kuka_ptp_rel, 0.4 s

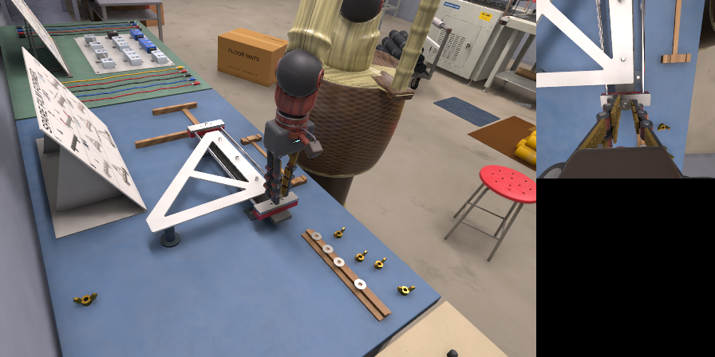R joints -45 18 40 93 0 29 124, 404 368 102, 0 0 -100, -98 -19 0, 21. Torso joints 318. Base. Camera 702 879 605, -36 -69 -63, -92 38 11

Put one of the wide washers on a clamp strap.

PTP_REL {A1 0.02, A2 0.43, A3 0.26, A4 -0.18, A5 0.00, A6 -0.50, A7 -0.02}
GRIP(11.4)
